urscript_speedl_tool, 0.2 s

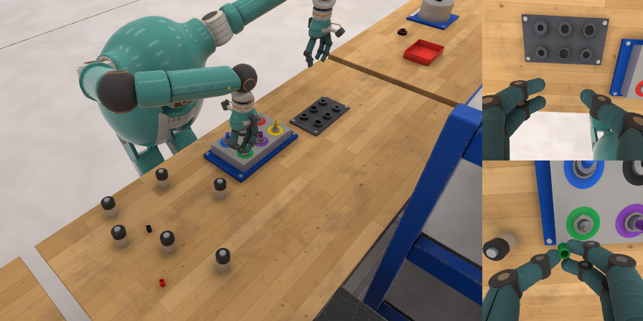R -5 731 811, -1 100 0, 68 0 73, 2, tips 0 -10 144, 12 12 147, -12 5 144. L 242 629 1139, 0 100 1, -69 0 -73, 40, tips 0 29 145, 12 -28 147, -12 -27 146. Base. Camera 1700, -1 70 72, 100 2 0

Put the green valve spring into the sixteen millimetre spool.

speedl(in_tool([0.059, 0.110, -0.001, 0.00, 0.00, 0.00]), a=5) # right
rq_move(255) # right
set_thumb([0.000, 0.000, 0.000]) # right
set_index([0.000, 0.000, 0.000]) # right
set_middle([0.000, 0.000, 0.000]) # right
speedl(in_tool([0.000, 0.000, 0.000, 0.00, 0.00, 0.00]), a=5) # left
rq_move(174) # left
set_thumb([0.000, 0.000, 0.000]) # left
set_index([0.000, 0.000, 0.000]) # left
set_middle([0.000, 0.000, 0.000]) # left
set_base([0.000, 0.000, 0.00])
